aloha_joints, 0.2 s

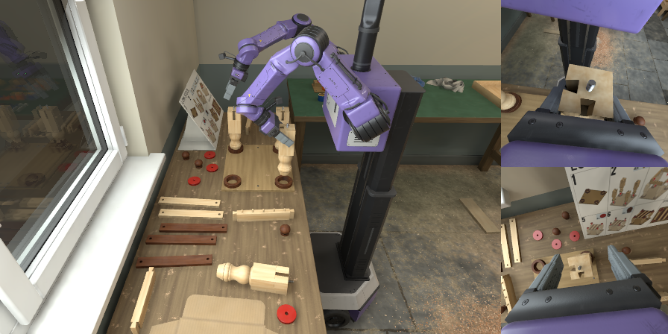R joints 131 55 55 114 67 79 35, 544 -232 305, 43 0 -90, -1 -100 -1, 84. L joints 142 -11 25 105 45 -99 50, 289 52 243, -77 0 -64, 1 100 -2, 62. Torso joints 825. Base. Camera 411 1128 897, 2 -80 -60, -100 -2 0
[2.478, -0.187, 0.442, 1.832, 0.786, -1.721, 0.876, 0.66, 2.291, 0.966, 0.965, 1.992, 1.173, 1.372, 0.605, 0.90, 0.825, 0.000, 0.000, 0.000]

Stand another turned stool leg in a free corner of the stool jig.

[2.478, -0.188, 0.446, 1.837, 0.786, -1.707, 0.893, 0.45, 2.291, 0.969, 0.965, 1.994, 1.172, 1.371, 0.605, 0.90, 0.825, 0.000, 0.000, 0.000]
